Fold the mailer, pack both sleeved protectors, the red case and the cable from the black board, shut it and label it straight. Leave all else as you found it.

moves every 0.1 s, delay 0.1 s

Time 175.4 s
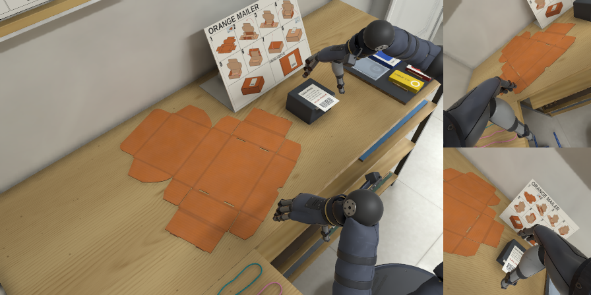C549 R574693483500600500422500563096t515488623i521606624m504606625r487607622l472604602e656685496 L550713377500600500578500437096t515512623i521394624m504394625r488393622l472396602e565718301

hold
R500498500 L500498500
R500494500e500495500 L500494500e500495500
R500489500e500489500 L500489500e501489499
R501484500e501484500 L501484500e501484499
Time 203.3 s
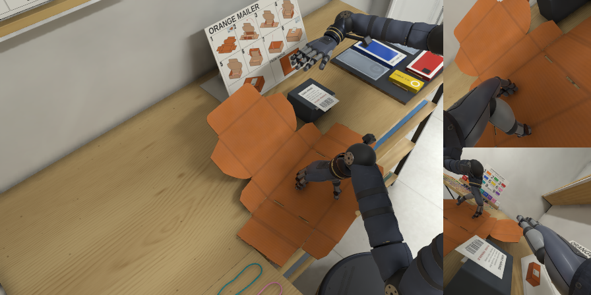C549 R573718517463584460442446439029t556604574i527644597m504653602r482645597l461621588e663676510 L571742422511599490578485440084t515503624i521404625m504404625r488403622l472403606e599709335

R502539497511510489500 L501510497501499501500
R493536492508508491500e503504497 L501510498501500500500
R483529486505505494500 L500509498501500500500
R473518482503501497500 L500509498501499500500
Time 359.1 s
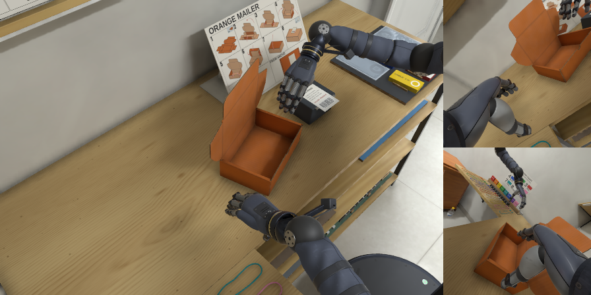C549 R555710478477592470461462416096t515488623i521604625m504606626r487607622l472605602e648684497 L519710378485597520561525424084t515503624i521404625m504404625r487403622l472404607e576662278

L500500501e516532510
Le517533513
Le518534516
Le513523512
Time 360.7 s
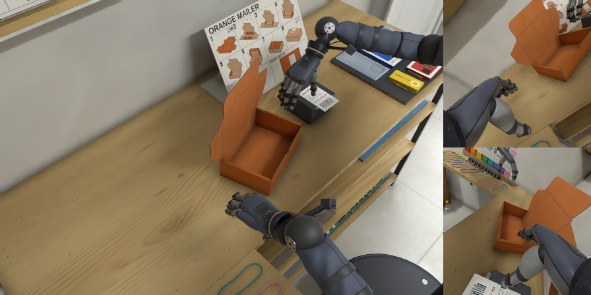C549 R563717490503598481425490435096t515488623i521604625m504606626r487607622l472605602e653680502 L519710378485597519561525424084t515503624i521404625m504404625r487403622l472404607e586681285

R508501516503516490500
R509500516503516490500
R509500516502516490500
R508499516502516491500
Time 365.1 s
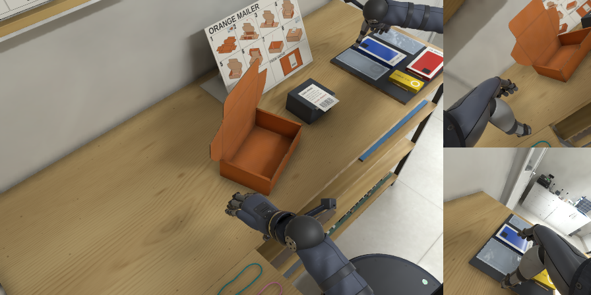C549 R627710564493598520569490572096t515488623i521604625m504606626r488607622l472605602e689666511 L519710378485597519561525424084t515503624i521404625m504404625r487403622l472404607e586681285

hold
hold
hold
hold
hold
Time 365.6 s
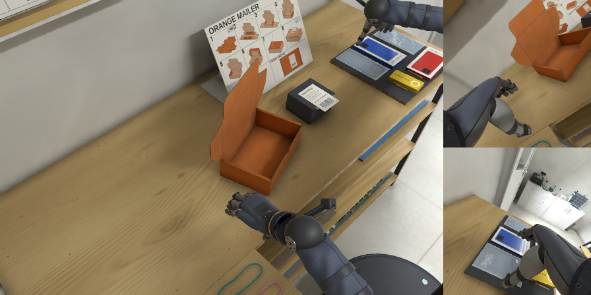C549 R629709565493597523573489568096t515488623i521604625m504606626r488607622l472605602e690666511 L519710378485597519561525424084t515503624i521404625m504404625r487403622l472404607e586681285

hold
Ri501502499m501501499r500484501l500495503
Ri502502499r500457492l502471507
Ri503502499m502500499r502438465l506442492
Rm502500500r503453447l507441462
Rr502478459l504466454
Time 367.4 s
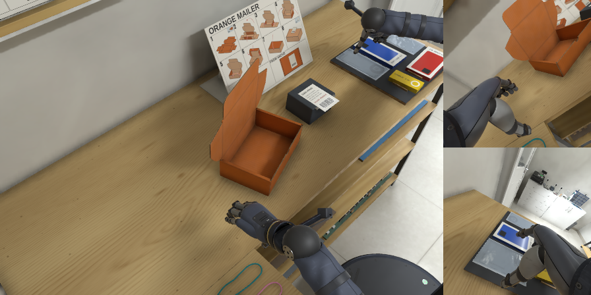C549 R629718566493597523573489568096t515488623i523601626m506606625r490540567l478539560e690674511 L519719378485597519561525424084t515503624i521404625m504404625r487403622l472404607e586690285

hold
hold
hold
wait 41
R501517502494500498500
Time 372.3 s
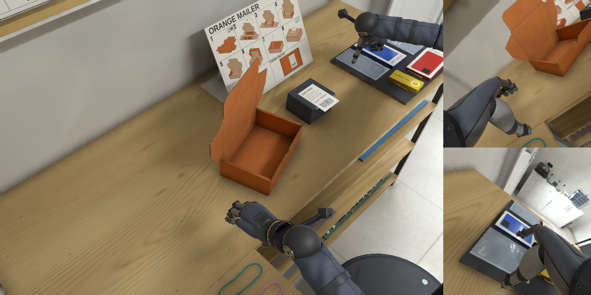C549 R630732567499600506572497569096t515488623i524602625m506606625r490540566l478539560e685679510 L519719378485597519561525424084t515503624i521404625m504404625r487403622l472404607e587690285

R501521501
R503510502
R505502503
R505499505
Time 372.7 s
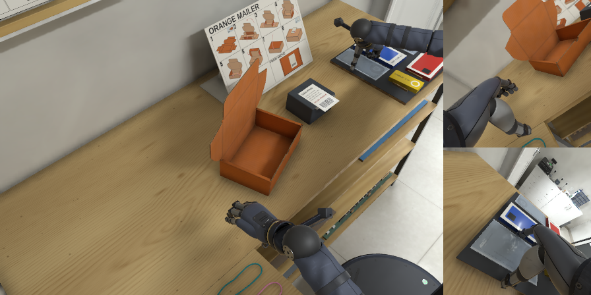C549 R631740568501600501572498569096t515488623i524602625m506606625r490540566l478539560e681682509 L519719378485597519561525424084t515503624i521404625m504404625r487403622l472404607e587690285

R505500505
R503503503
R501505500
R500506499
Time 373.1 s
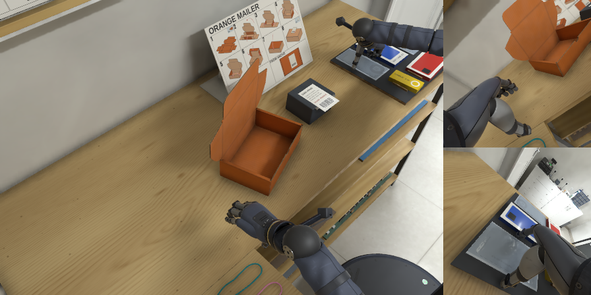C549 R633741569501600502572498569096t515488623i524602625m506606625r490540566l478539560e682682509 L519719378485597519561525424084t515503624i521404625m504404625r487403622l472404607e587690285

R500505500
R500503500
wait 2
Rt500511502i500497500m500494501
Ri500497500
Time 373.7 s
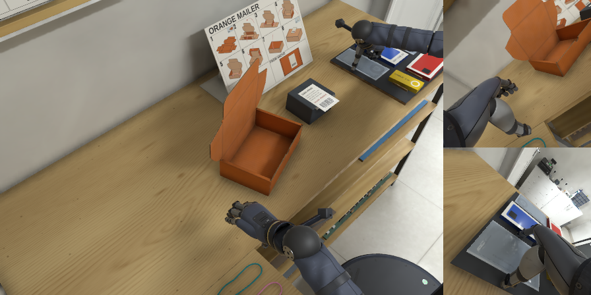C549 R633742569501600502572498569096t515488623i524602625m506606625r490540566l478539560e682682508 L519719377485597520561525425084t515503624i521404625m504404625r487403622l472404607e587690285

hold
Rt500507501m500495500
Rt500502500i500507498m500495500
Rm500495500
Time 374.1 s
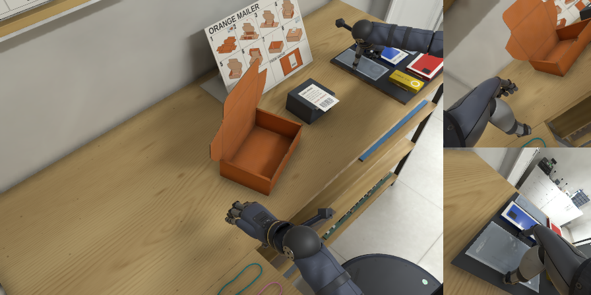C549 R633741569501600502572498569090t515495624i523597627m506602625r490540566l478539560e682682508 L519719377485597520561525425084t515503624i521404625m504404625r487403622l472404607e587690285

Rm500494500
hold
R500503500t500502501m500494501
Rm500494501
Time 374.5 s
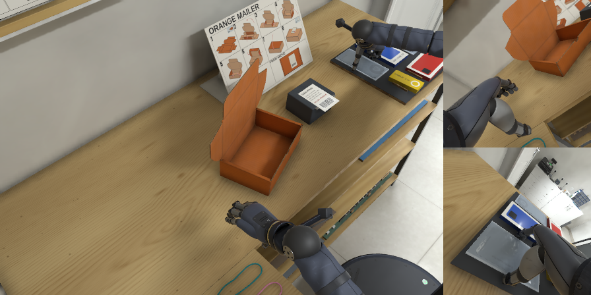C549 R633742569501600502572498569091t515494624i523602625m506598625r490540566l478539560e682682508 L519719377485597520561525425084t515503624i521404625m504404625r487403622l472404607e586690285

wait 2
Rm500495500
Rt500502500
Rm500495500
Rt500504501i500501500m500499500
Rt500510502i500498501m500496501r500500498l501500498
Rr500500497l501500497
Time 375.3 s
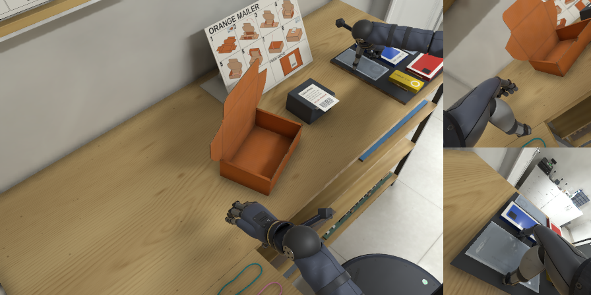C549 R633742569501600502572498569090t515494624i523603625m506595625r490540566l478539560e682682508 L519719377485597520561525425084t515503624i521404625m504404625r487403622l472404607e586690285

Rr500500497
Rm500495500r500500497l500501498
Rl500501498
hold
Rr500501498
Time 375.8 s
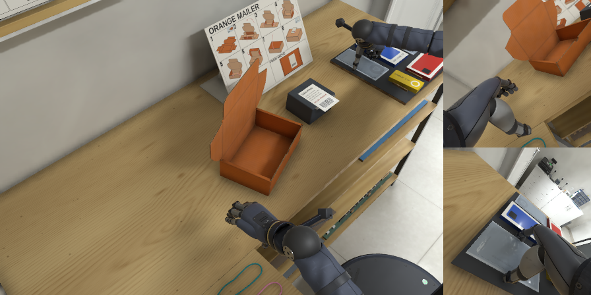C549 R633741569501600502572498569085t514496625i523599627m506594625r490540562l479540556e682682509 L519719377485597520561525425084t515503624i521404625m504404625r487403622l472404607e587690285

R500501500
R500495500
R501486501
R501474500t501505501i500501500e506487507
R500471499t500504500i500499500m500497500l500500499
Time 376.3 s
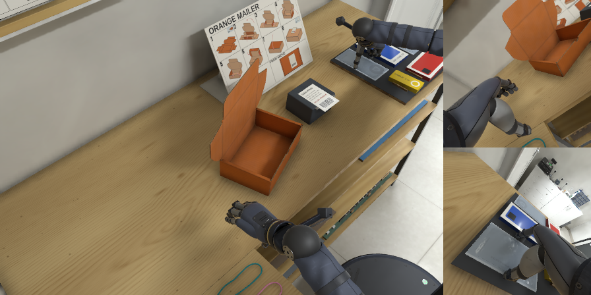C549 R633739569501600502572498569078t515502626i523599627m506591625r490541561l479540555e683681509 L519719378485597519561525424084t515503624i521404625m504404625r487403622l472404607e587690285

R500483500t500495499i501504499m500498500r500499504l500499503
R500496500t500497499i501500499m500495500r500499505l500499505
Rt500498499i501499499m500495500
Rm500495500
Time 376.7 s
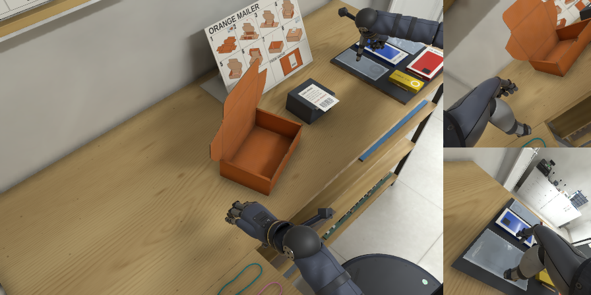C549 R633731569501600502572498569078t515501625i524600626m506588625r490540564l478539558e684678511 L519719377485597520561525424084t515503624i521404625m504404625r487403622l472404607e586690285

Rt500502500i500497500m500495500
Rt500503500i500496500m500495500
Ri500496500m500495500
Rt500503500i500496500m500495500
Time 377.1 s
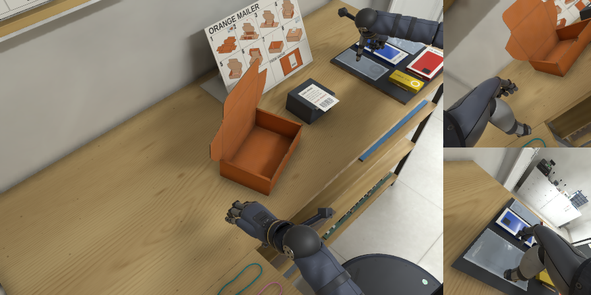C549 R633731569501600502572498569070t515503625i524595626m506581625r490540566l478539560e684678511 L519719378485597519561525424084t515503624i521404625m504404625r487403622l472404607e586690285

Rt500503500i500496500m500495500
Ri500496500m500495500
Rt500503500i500496500m500495500
Rt500503500i500496500m500495500
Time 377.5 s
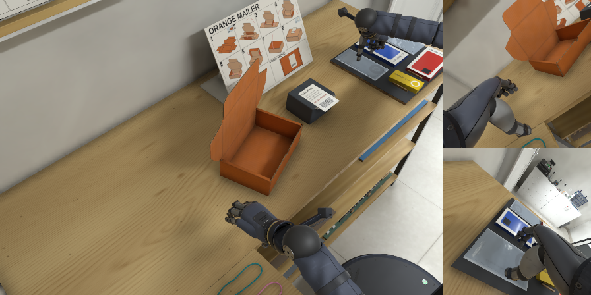C549 R633731569501600502572498569061t515507625i524590626m506575625r490540566l478539560e684678511 L519719378485597519561525424084t515503624i521404625m504404625r487403622l472404607e586690285

Rt500503500i500496500m500495500
Rt500503500i500496500m500495500
Rt500504500i500496500m500495500
Ri500496500m500495500
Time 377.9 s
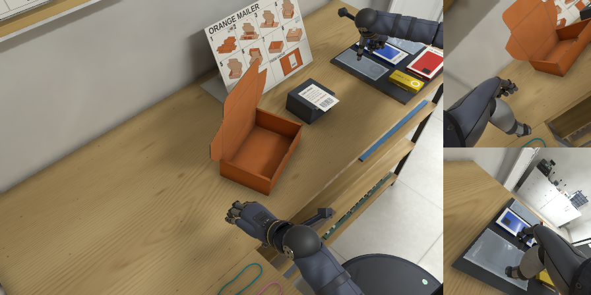C549 R633731569501600502572498569052t515510625i524585626m506569625r490540566l478539560e684678511 L519719378485597519561525424084t515503624i521404625m504404625r487403622l472404607e586690285

Rt500504500i500496500m500495500
Rt500505500i500495500m500495500
Rt500505500i500495500m500495500
Rt500505500i500495500m500495500
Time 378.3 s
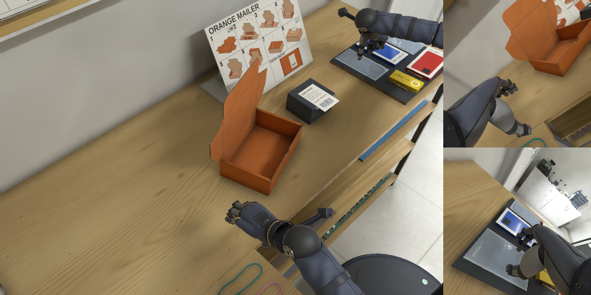C549 R633731569501600502572498569042t515515625i524580626m506563625r490540566l478539560e684678511 L519719378485597519561525424084t515503624i521404625m504404625r487403622l472404607e586690285

Rt500506500i500494500m500495500
Rt500506500i500494500m500495500
Rt500506500i500494500m500495500
Rt500506500i500494500m500494500
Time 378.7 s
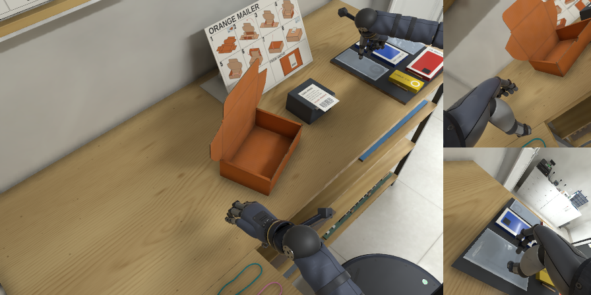C549 R633731569501600502572498569028t515521625i524573626m506556626r490540566l478539560e684678511 L519719378485597519561525424084t515503624i521404625m504404625r487403622l472404607e586690285

Rt500506500i500494500
Rt500507500i500494500
Rt500507500i500494500
Rt500507500i500494500
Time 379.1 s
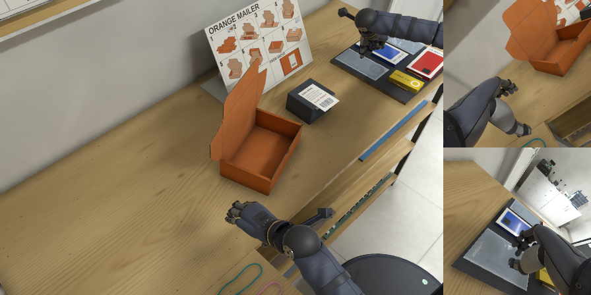C549 R633731569501600502572498569015t515529625i524566626m506551626r490540566l478539560e684678511 L519719378485597519561525424084t515503624i521404625m504404625r487403622l472404607e586690285

Rt500507500i500494500
Rm500502500
R499502501t500492500i500506500m500515500
R498506502501500501500t500482500i500515500m500524500
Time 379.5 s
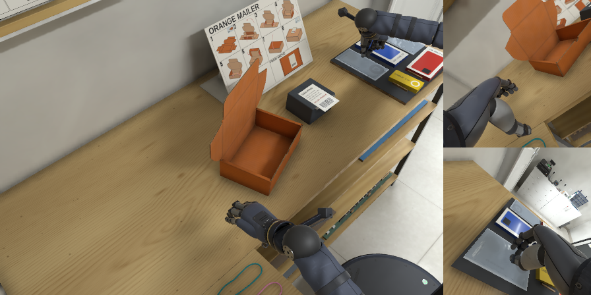C549 R633731569501600502572498569003t515537625i524559626m506551626r490540566l478539560e684678511 L519719378485597519561525424084t515503624i521404625m504404625r487403622l472404607e586690285

R497508502t500475500i500521500m500526500
R497509502501500501500t500473499i500525500m500524500
R496509503t500473499i500528499m500527499
R496509503501500502500t500478499i500523499m500527500
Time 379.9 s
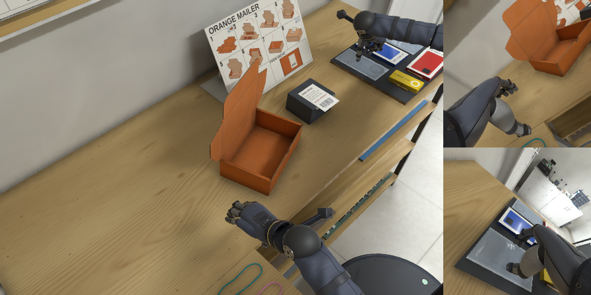C549 R632734570500600503572498569053t515512625i524580626m506580626r490540566l478539560e683679510 L519719378485597519561525424084t515503624i521404625m504404625r487403622l472404607e586690285

R498509502t500484498
R499510500i500506499
R500511500i500503499
R500511500
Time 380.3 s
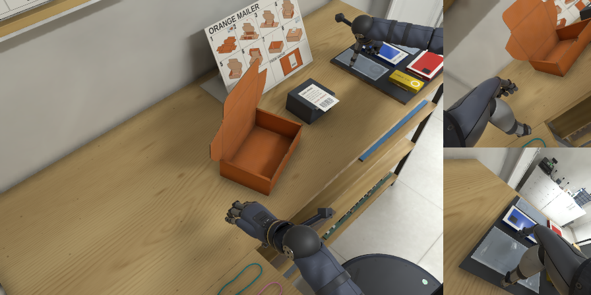C549 R630739571498600503572499569096t515489623i524604625m506606626r490540566l478539560e681681509 L519719378485597519561525424084t515503624i521404625m504404625r487403622l472404607e586690285

R500508500
hold
hold
hold
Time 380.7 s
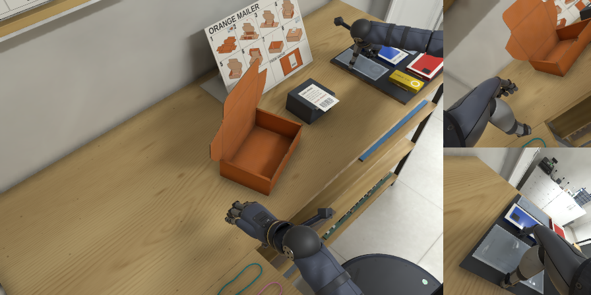C549 R630741571498600504572498569096t515488623i524606624m506607626r490540566l478539560e681682509 L519719377485597520561525425084t515503624i521404625m504404625r487403622l472404607e587690285

Rt500509501i500492501m500495499
Rt500510501
Ri500493501m500495500
Rt500507500i500495500m500493501
Rt500508501i500495500m500493501
